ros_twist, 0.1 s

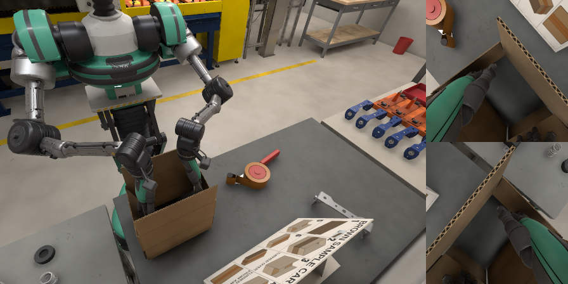R 503 -4 188, 2 71 -70, 8 -70 -71, 28, tips 56 104 74, 27 141 101, 5 154 100, -17 141 103, -40 123 85. L 499 21 186, 4 -71 -70, -7 -70 71, 28, tips 56 -104 74, 26 -140 101, 4 -153 103, -17 -145 98, -40 -123 85. Base. Camera 877 -98 796, -60 38 -70, 48 87 7

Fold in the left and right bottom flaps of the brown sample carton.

right_twist: {linear: {x: -0.002, y: 0.032, z: 0.080}, angular: {x: 0.43, y: -0.01, z: 0.00}}
right_gripper: {position: 0.030}
right_thumb: {thumb_x: 0.000, thumb_y: 0.000, thumb_z: 0.000}
right_index: {index_x: 0.000, index_y: 0.000, index_z: 0.000}
right_middle: {middle_x: 0.000, middle_y: 0.000, middle_z: 0.000}
right_ring: {ring_x: 0.000, ring_y: 0.000, ring_z: 0.000}
right_little: {little_x: 0.000, little_y: 0.000, little_z: 0.000}
left_twist: {linear: {x: -0.002, y: -0.032, z: 0.077}, angular: {x: -0.42, y: 0.01, z: 0.00}}
left_gripper: {position: 0.029}
left_thumb: {thumb_x: 0.000, thumb_y: 0.000, thumb_z: 0.000}
left_index: {index_x: 0.000, index_y: 0.000, index_z: 0.000}
left_middle: {middle_x: 0.000, middle_y: 0.000, middle_z: 0.000}
left_ring: {ring_x: 0.000, ring_y: 0.000, ring_z: 0.000}
left_little: {little_x: 0.000, little_y: 0.000, little_z: 0.000}
cmd_vel: {linear: {x: 0.000, y: 0.000}, angular: {z: 0.00}}
